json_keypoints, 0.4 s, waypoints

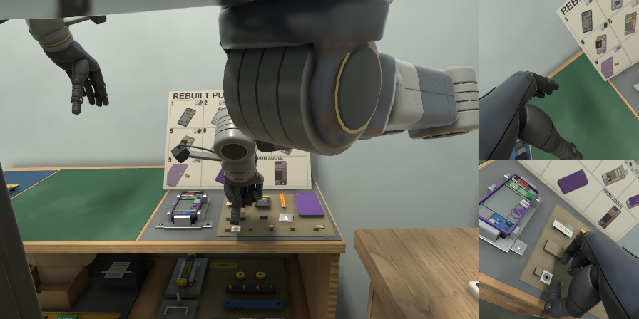R 417 -127 33, -1 0 -100, 100 -4 -1, 22, tips 17 20 107, 17 70 108, 7 44 75, -10 40 66, -22 39 60. L 490 190 271, 0 0 -100, -100 0 0, 96, tips 15 12 123, 21 -106 124, 4 -106 125, -13 -107 122, -28 -104 102. Base. Camera -192 -174 362, 95 6 -31, 5 -100 -3
{"right": {"points": [418.1, -127.0, 153.4, 396.0, -125.8, 33.6, 437.8, -127.6, 33.2], "thumb": [16.6, 20.0, 106.9], "index": [16.9, 69.7, 108.0], "middle": [6.6, 43.9, 74.7], "ring": [-10.0, 40.1, 66.1], "little": [-21.5, 39.3, 59.9]}, "left": {"points": [489.7, 189.7, 390.8, 431.6, 189.8, 270.8, 547.6, 189.8, 270.7], "thumb": [15.1, 12.0, 123.1], "index": [21.1, -105.7, 124.2], "middle": [4.0, -106.2, 125.3], "ring": [-12.5, -106.9, 121.6], "little": [-28.1, -104.4, 102.2]}, "base": [0.0, 0.0, 0.000]}

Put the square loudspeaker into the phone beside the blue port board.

{"right": {"points": [418.6, -128.2, 146.7, 401.4, -126.5, 26.9, 432.7, -128.9, 26.5], "thumb": [16.8, 24.0, 106.3], "index": [17.2, 65.9, 107.8], "middle": [5.6, 43.9, 74.5], "ring": [-10.0, 41.1, 66.2], "little": [-20.5, 39.3, 59.9]}, "left": {"points": [489.6, 189.7, 390.8, 431.5, 189.9, 270.8, 547.5, 189.9, 270.7]}, "base": [0.0, -0.1, 0.000]}
